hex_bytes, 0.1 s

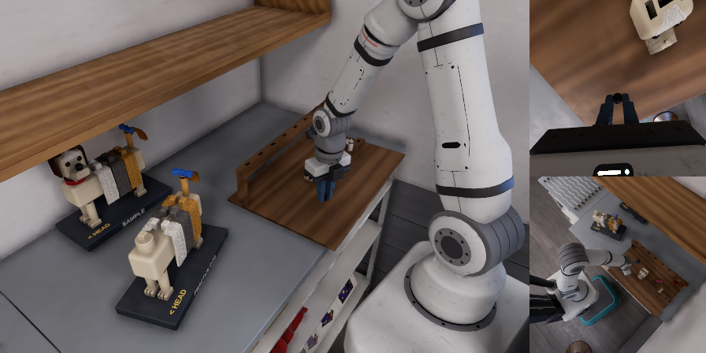R 145 643 776, 0 100 0, 87 0 50, 15. Base. Camera 699, -1 60 80, 100 2 0

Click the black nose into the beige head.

88F8CD7CD7FC80371EEFE800800800
